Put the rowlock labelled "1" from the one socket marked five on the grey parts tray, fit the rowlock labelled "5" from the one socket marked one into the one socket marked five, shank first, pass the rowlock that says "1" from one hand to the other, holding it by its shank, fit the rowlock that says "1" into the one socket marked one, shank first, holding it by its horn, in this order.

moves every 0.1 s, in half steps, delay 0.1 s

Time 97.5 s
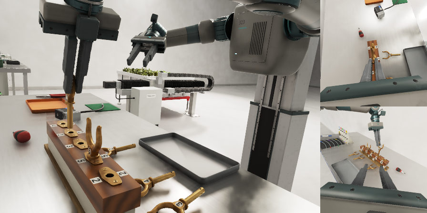C513 R482508444480547414403500523045e482482585 L457522370475591534581500559010e556462370

L506496500
hold
hold
hold
L504502502
L504508502
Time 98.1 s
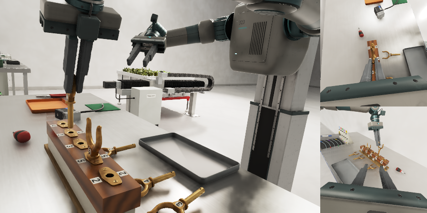C513 R482508444480547414403500523045e482482585 L457522370475591534581500559010e557462370

L504514502
L504520502502500502500
L504526502
L506536502
L506546502
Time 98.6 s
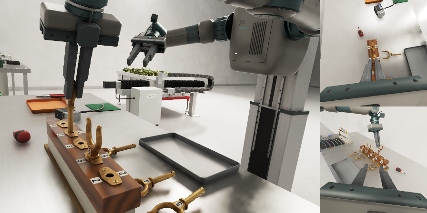C513 R482508444480547414403500523045e482482585 L457524370475590535581500559010e557464370

L504554502e486528516
L504554502e484524518
L504550502
L504536502
L504524504
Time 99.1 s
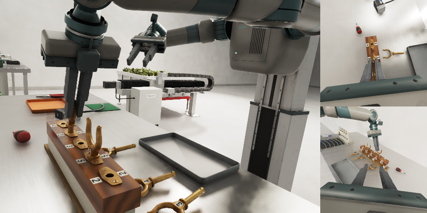C513 R482507444480547414403500523045e482482585 L457536370475590535581500559010e556469371

hold
L504502502
hold
hold
L504500502500500500526
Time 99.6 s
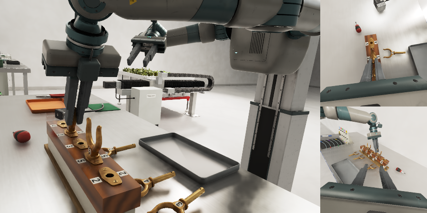C513 R483507444480547414403500523045e482482585 L457539370474590535581500559010e556471371

hold
hold
hold
L506490500
L508480494
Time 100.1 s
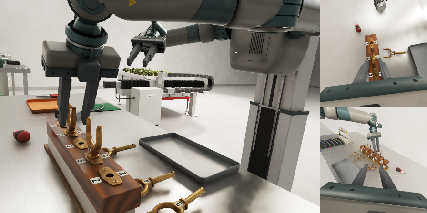C513 R482508444480547414403500523045e482482585 L457539370475590535581500559036e556471371

L514458486500500500506
L523430477
L531406467500500500527
L535392461
L533396463500500500512
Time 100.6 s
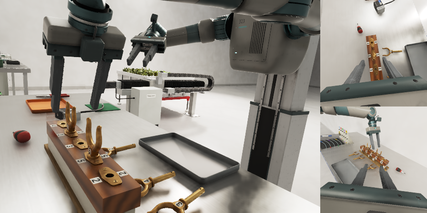C513 R482508444480547414403500523045e482482585 L459530367474590535581500559068e559466367

L527418471
L518446482
L510472492
hold
hold
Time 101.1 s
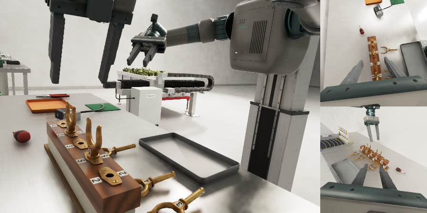C513 R482508444480547414403500523045e482482585 L464515360474590535581500559080e563459364

hold
hold
hold
hold
hold
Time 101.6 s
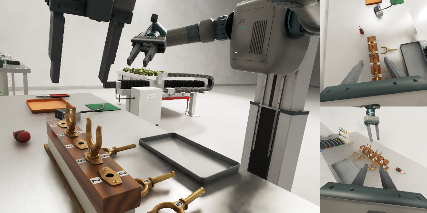C513 R482508444480547414403500523045e482482585 L464514360475590535581500559080e563459364

hold
hold
hold
hold
hold
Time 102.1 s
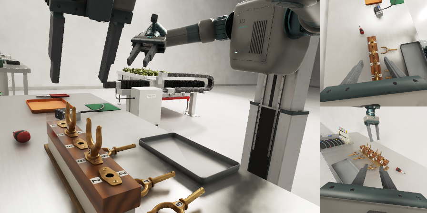C513 R482508444480547414403500523045e482482585 L464515361475590535581500559080e563459364

done
